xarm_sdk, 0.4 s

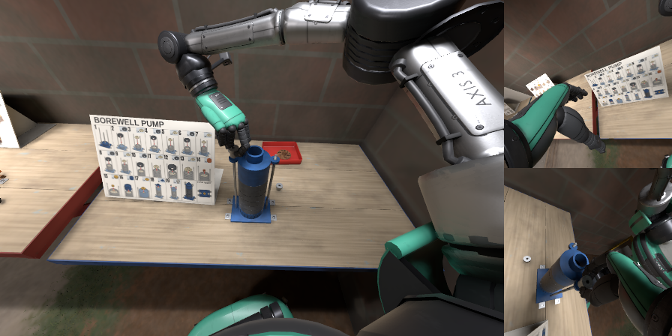R 452 -106 1036, -4 1 -100, -83 -56 3, 19, tips 15 31 124, 23 65 125, 6 66 124, -10 43 56, -22 42 51. L 426 247 1210, 0 0 -100, -100 0 0, 96, tips 15 12 123, 21 -106 124, 4 -106 125, -13 -107 122, -28 -104 102. Base. Head -20 40. Camera 129 -29 1307, 64 -26 -72, -34 -94 4
right.set_servo_cartesian([452.3, -106.4, 1035.5, 178.5, 1.4, -56.1])
right.set_gripper_position(170)
right.move_thumb(15.3, 31.0, 123.7)
right.move_index(23.5, 64.7, 124.5)
right.move_middle(6.2, 65.7, 124.5)
right.move_ring(-10.5, 42.6, 55.9)
right.move_little(-22.1, 42.1, 50.9)
left.set_servo_cartesian([425.6, 247.1, 1210.1, -179.8, 0.1, -89.9])
left.set_gripper_position(850)
left.move_thumb(15.1, 12.0, 123.1)
left.move_index(21.1, -105.7, 124.2)
left.move_middle(4.0, -106.2, 125.3)
left.move_ring(-12.5, -106.9, 121.5)
left.move_little(-28.1, -104.4, 102.2)
base.move(0.0, 0.0, 0.0)
head.move(-20.0, 40.1)

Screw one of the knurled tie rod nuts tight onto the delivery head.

right.set_servo_cartesian([451.9, -108.1, 1035.5, 178.5, 1.2, -97.7])
right.set_gripper_position(42)
right.move_thumb(16.3, 55.0, 114.7)
right.move_index(21.6, 53.2, 120.7)
right.move_middle(5.5, 53.8, 119.6)
right.move_ring(-10.2, 42.5, 56.0)
right.move_little(-21.7, 42.1, 50.8)
left.set_servo_cartesian([425.6, 246.9, 1210.1, -179.8, 0.1, -89.9])
